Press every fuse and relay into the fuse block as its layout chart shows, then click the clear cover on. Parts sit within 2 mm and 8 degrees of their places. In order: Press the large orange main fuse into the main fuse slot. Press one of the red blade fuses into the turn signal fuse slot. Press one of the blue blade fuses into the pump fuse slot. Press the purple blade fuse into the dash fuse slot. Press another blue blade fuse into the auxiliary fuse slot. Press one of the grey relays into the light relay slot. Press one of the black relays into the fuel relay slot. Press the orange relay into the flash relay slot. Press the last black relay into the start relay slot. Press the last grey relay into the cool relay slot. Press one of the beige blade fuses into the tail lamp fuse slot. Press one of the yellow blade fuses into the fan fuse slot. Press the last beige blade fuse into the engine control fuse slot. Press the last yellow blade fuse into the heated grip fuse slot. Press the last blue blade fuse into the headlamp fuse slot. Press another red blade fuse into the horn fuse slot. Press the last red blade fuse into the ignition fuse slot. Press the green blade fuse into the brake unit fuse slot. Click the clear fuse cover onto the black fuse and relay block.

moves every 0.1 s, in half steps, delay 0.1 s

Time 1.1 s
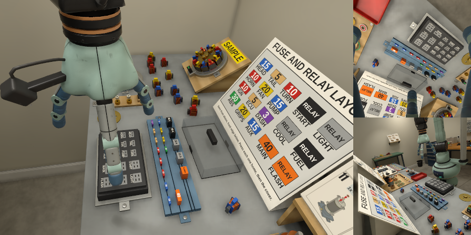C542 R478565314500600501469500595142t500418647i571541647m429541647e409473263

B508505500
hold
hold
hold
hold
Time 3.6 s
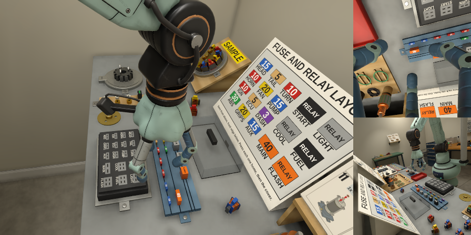C542 R496589319496600499555503583058t500455647i529517647m471517647e434480281

R520534502498534501500t500512500i489494500m511494500
R520534502499532498500t500512500i495497500m505497500
R523536502499534498500t500512500i495497500m505497500
R523536502498534501500t500513500
R521534504498532501500t500509496i486492493m514492493
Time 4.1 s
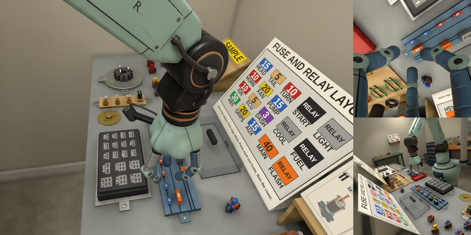C542 R502599320495600499579504561029t500474647i518511647m482511647e443484285

R520536502498532501500t500504500i499499500m501499500
R520536502498534501500t500502500
R520534502497534499500i506503503m494503503
R518532503497532499500
R515532502498530501500
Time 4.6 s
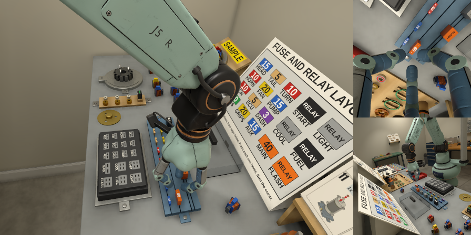C542 R508609320494600499594506534021t500481646i516509647m484509647e451490288

R510526501498520501500
R507518500
R504510502
hold
R500500500
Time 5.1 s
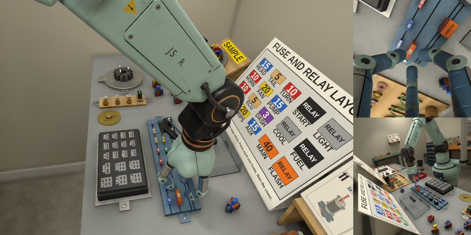C542 R510614321493600499597507522021t500481646i516509647m484509647e456494290

hold
R500504500
R501520497
R501538497
R501536497498502501500
R500522500
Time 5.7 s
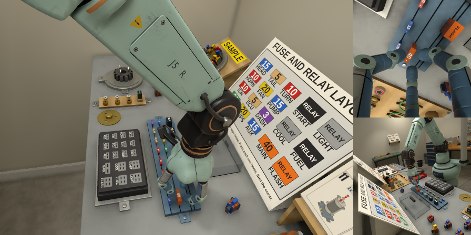C542 R510619320493600499597507522021t500481646i516509647m484509647e458496291

R498510501
hold
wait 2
Rt500504501i495497500m505497500
hold
Rt500505500
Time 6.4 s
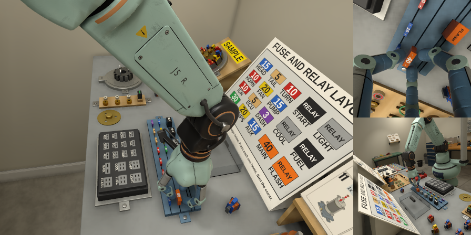C542 R510621320493600498597507522020t500482646i516509647m484509647e459497292

Ri495497499m505497499
Rt500501499i494497499m506497499
Rm501499499
Ri495496499
Rt500509496i492494495m509494495
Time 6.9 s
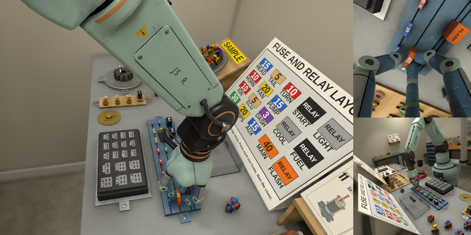C542 R510621320493600498597507522010t500484647i509506647m490506647e459497292

Rt500524486i475484479m528483479
Rt500536474i463478460m539477460
R500490500t500538470i462476453m538476454
R500474500
R486458504502500499500t500536472m537476456
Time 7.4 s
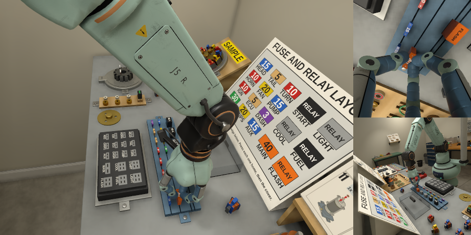C542 R510621320493600498597507522002t500487646i505505645m496505644e459497292

R461450512501500497500i463476455
R434454522501500497500
R413464530501498497500
R399478534501498497500
R395490536501500497500
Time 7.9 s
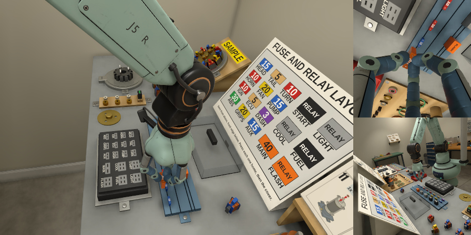C542 R497609325496600499597505522002t500487645i505505645m496505644e446487289

R399498534501500497500
R403502534501500497500
R418508527
R440514521
R467512511501500502500
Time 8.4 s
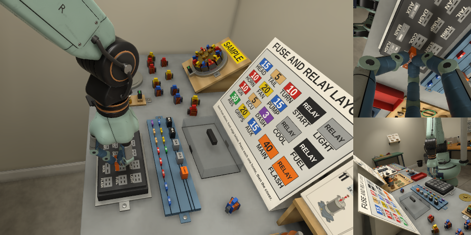C542 R473608333499600499597501523002t500487645i505505645m496505644e433481289

R484506505
hold
hold
R503500501
R501504502
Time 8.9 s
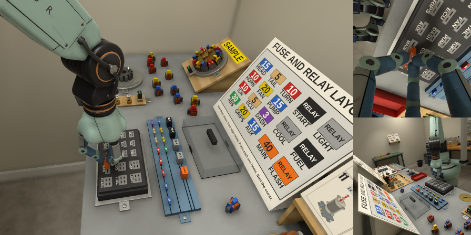C542 R466610335498600500597502523002t500487645i505505645m496505644e433481289

R499510503
R499516503
R501518502
R500518500
R500520500
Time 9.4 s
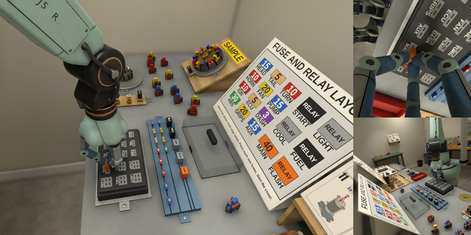C542 R466613336498600500597502523002t500487645i505505645m496505644e434483291

R500522500
R500524500
R500518500
hold
hold
